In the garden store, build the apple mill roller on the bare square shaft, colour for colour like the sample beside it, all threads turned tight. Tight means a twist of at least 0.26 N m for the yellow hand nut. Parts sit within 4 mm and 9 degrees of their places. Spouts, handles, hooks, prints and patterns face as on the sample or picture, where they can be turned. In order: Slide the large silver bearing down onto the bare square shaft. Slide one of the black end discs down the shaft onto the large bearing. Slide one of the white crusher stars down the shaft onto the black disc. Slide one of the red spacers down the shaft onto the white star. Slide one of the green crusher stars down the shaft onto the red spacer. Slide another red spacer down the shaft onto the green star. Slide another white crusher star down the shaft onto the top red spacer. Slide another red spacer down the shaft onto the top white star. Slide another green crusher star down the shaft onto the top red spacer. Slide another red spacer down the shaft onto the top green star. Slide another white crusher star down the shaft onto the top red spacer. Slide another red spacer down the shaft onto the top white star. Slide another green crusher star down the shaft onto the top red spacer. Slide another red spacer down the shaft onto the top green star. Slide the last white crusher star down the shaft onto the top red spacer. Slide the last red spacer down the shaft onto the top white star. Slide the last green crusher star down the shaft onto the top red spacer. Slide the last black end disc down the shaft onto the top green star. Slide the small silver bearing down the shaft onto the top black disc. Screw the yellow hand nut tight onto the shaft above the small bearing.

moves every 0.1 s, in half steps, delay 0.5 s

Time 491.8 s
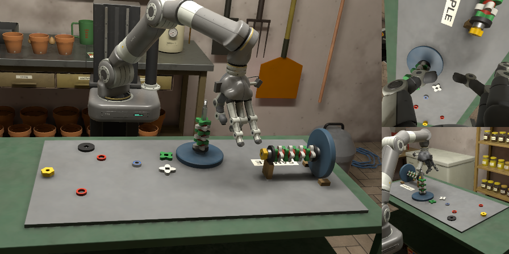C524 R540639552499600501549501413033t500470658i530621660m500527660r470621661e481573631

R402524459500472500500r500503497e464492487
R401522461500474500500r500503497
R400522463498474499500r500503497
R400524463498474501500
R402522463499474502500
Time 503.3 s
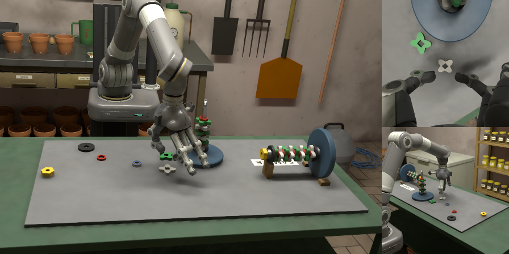C524 R498663546500600501574500433041t500467658i530624657m500531660r470624657e461562632

R500522500
R500538500
R501548498498500499500
R500542500
R500526500t500505500m500496500
R499512502t500506500m500495500
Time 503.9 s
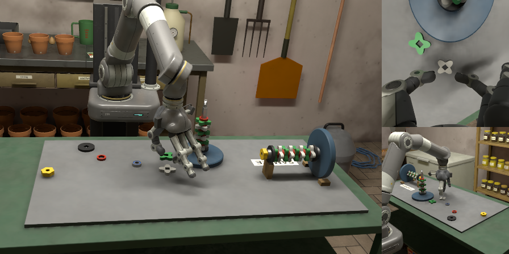C524 R498665546500600500574500433041t500467658i530624657m500531660r470624657e462563631

R500504500m500495500
Rt500504500m500495500
R500500500m500495500
Rt500499499i500499501m500498498
Rt500501498i500495504m500495497r500497502
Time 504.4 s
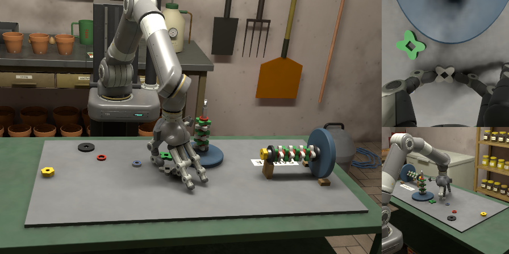C524 R498674546500600500574500433039t500468658i530624657m500530660r470624657e463564629

R500500500t500502498i500493506m500494497r500492507
R500492500i500492506r500490508
R499478502t500504499i500492506r500492506
R503460505500498500500i500492506m500495499r500493505
R508442509i500492505r500494504
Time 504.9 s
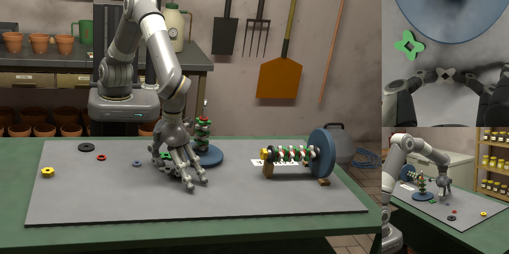C524 R498675546500600500574500433030t500471658i530624658m500525660r470624657e463565629

R515424515500494500500i500492505r500495503
R519412520500490500500i500492505r500496503
R524406526502488501500i500492505r500496502
R527406529502486501500i500492504r500498501
R527410529500484500500i500495502r500501499
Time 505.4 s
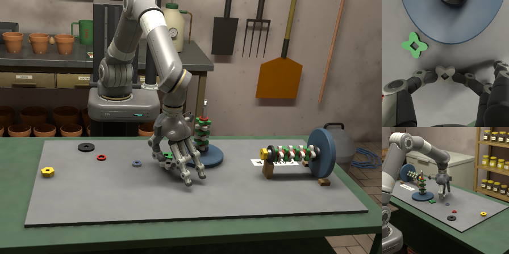C524 R499668547500600500575499434029t500472658i530612667m500524660r470611668e462563631

R528410531500486500500t500503499i500498501r500499501
R534412535501486502500r500498501
R537416538501486502500i500501500r500498501
R544426544502486501500r500500499
R546438551502486501500r500499500
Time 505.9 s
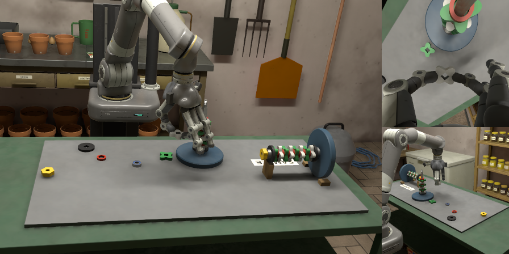C524 R505643553501600499582499442029t500472658i530599674m500524660r470605672e460558639

R546466549500490500500r500498501
R542492543500494500500r500496502
R528506531502496501500
R516510517
R508506509
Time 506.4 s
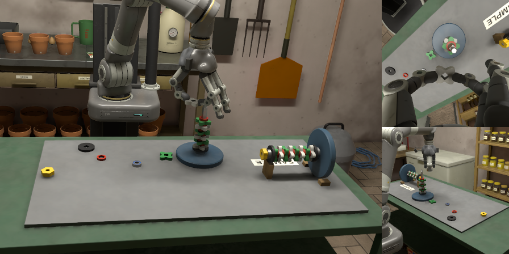C524 R516619566500600500589500455029t500472658i530600674m500524660r470604672e460554647

hold
R500500500
hold
hold
hold
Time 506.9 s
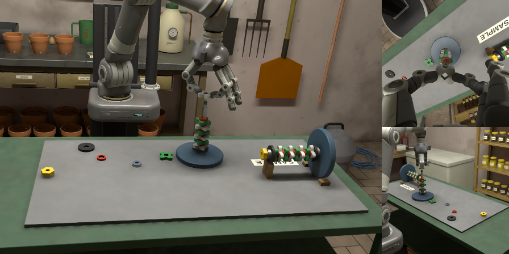C524 R524619573500600500591500458029t500472658i530600674m500524660r470600674e461554649

R499506498
R499512498
R500516500
R500518500
R500522500
R500526500
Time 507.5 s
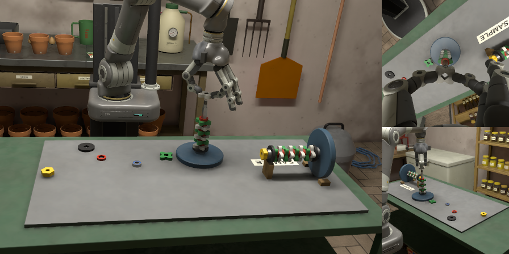C524 R524619573500600500591500458029t500472658i530600674m500524660r470600674e461554649

R500528500
R498528499
R500528500
R500528500
R498530499
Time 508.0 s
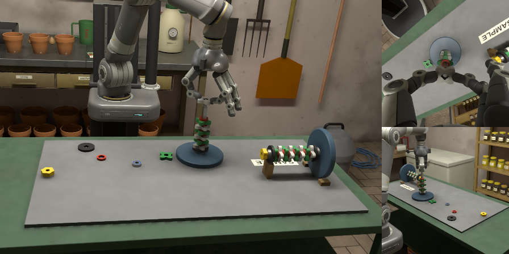C524 R524626573500600500591500458029t500472658i530600674m500524660r470600674e461554649

R498530499
R498522499
R498514499m500497499
Rt500501500m500499500
R500502500t500499500m500501500
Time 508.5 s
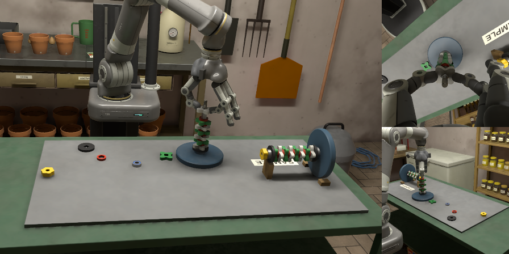C524 R524633573500600500591500458029t500471658i530600674m500524660r470600674e461554649

Rt500497500m500502500
R500500500t500496500m500503500
Rt500496500m500503500
Rt500498500i500509495m500503500r500509495
R500498500i500516490r500516490
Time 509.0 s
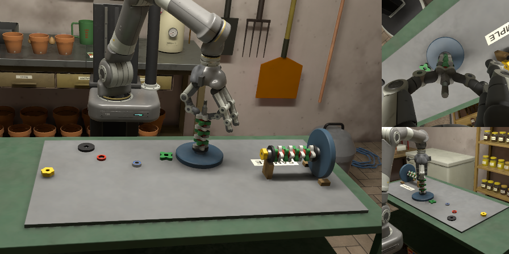C524 R524637573500600500591500458030t500472658i530600674m500525660r470600674e461554648

R503490505i500516490r500518488
R506482514t500501500i500515489r500514490
R515480535t500501500i500510492r500510492
R524478553i500507494m500499499r500506495
R526456553t500503499i500502498m500495498r500502498
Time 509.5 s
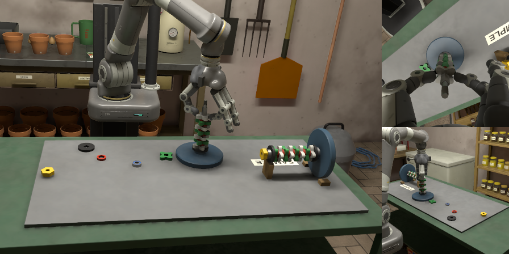C524 R524637573500600500591500458038t500468658i530604672m500529660r470605671e461554648

R519430543500498500500t500502500i500502498m500498500r500502498
R509410526500494500500t500503499i500499500m500496499r500499501
R499398510500488500500t500499500i500502499m500500501r500501499
R478402496502484501500t500500501m500501500
R453414484502482501500t500500501m500502501
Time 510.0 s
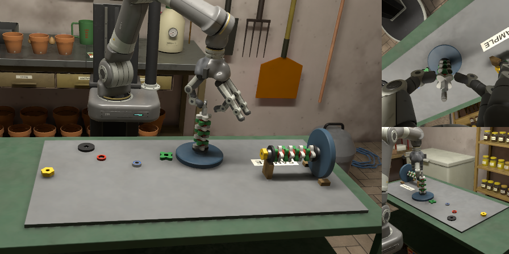C524 R528630583500600500591500458036t500469658i530623658m500528660r470623658e460552654

R426432474502482501500
R409452469502482501500
R402470465500482500500
R398480464499482502500
R397488466501482502500
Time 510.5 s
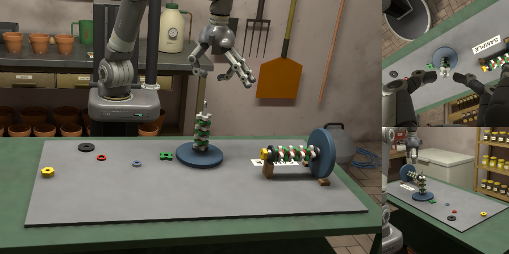C524 R526606585500600499595499467033t500470658i530625657m500526660r470624657e458551656

R398494464501482502500
R398500464499482502500
R398506464499482502500
R400516465500482500500
R402530465500482500500
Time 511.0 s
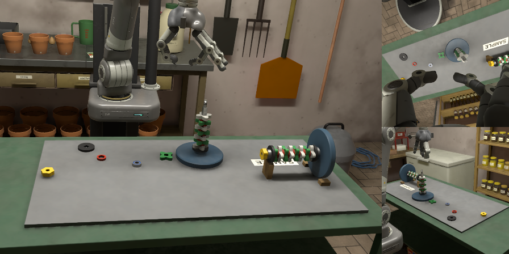C524 R500596577501600500599499485034t500470658i530625657m500527660r470624657e450548659

R407546469499482502500
R417558472499482502500
R428572475499482502500
R437584480499484502500
R449592483498482499500
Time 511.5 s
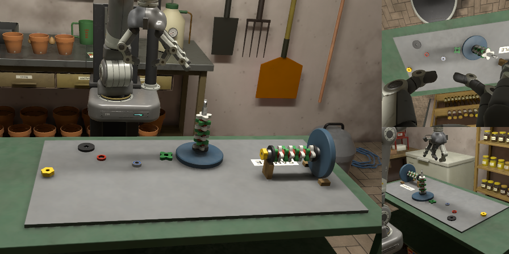C524 R469599566501600500600499505034t500470658i530625657m500527660r470624657e442547660

R460598486498482499500
R472600490499482502500
R479602492498482501500e507506481
R487606496498484499500
R492606498498486499500
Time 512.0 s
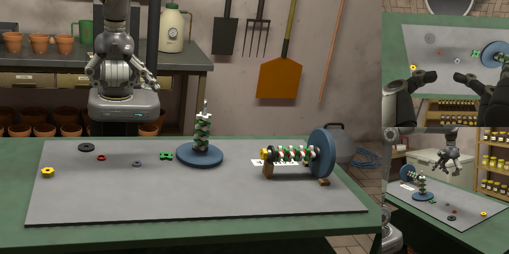C524 R451618560500600500598500521034t500470658i530625657m500527660r470624657e440548658

R494594498498490499500
R498578499500494500500
R500554500
R500534500498498501500
R501514502
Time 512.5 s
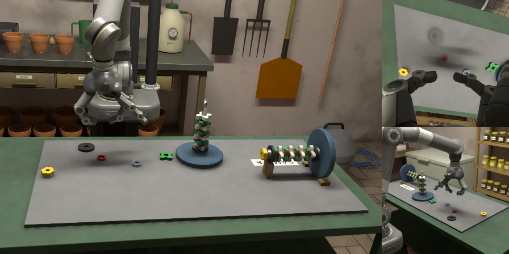C524 R445647558500600500593499537034t500470658i530625657m500527660r470624657e440549653

R502502501
hold
hold
R499510502
R501522502
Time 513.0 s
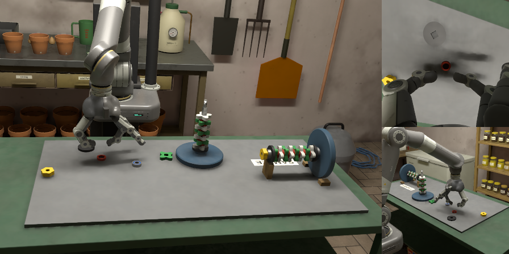C524 R444663557500600500591500541034t500470658i530625657m500527660r470624657e441551646

R502538501
R502546501
R500540500
R499526502t500505500m500496500
R499512502t500506500m500495500
Rm500495500
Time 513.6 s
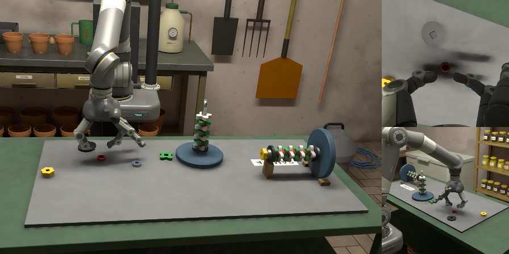C524 R444666558500600500591500541034t500470658i530625657m500527660r470624657e442552646

Rt500503500m500495500
Rt500498499m500499499
Rt500500499i500497502m500496498r500498502
Rt500501498i500493506m500496497r500495505
Rt500503498i500493506m500495498r500493506
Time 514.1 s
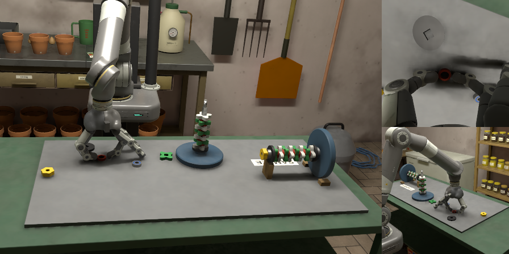C524 R444675558500600500591500541026t500474658i530625657m500524660r470624657e442553642

R500490500t500503499i500492506m500496499r500492506
R502478501i500492506r500493505
R507462504t500503499i500492506r500492506
R518446511i500492505m500496499r500492505
R533432522i500492505r500492505
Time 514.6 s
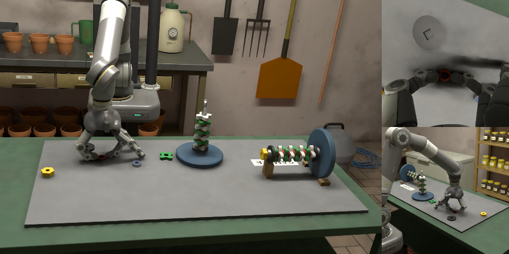C524 R444675558500600500591500541023t500474658i530620660m500521659r470622660e442553642

R547424530r500494504
R556426537i500496503r500495503
R561430541502500499500i500498501
R565432542r500499500
R567434542
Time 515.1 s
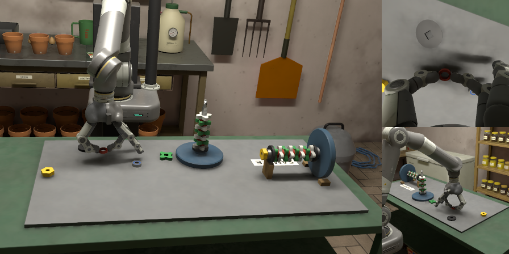C524 R447665560500600499591500541023t500475658i530608669m500521660r470609669e442550650

R567434540i500501499
R568436538
R575440536
R578444531
R583448522
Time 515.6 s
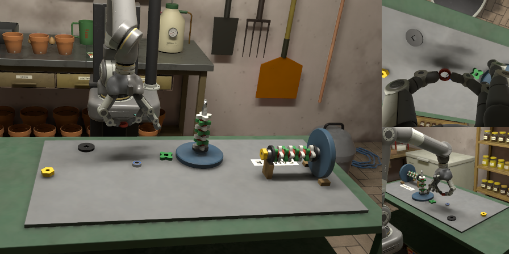C524 R462646569500600499591500541023t500475658i530603672m500521660r470603672e441547661

R588454513
R595464503
R596472492
R595480482i500501500r500501499
R593488475
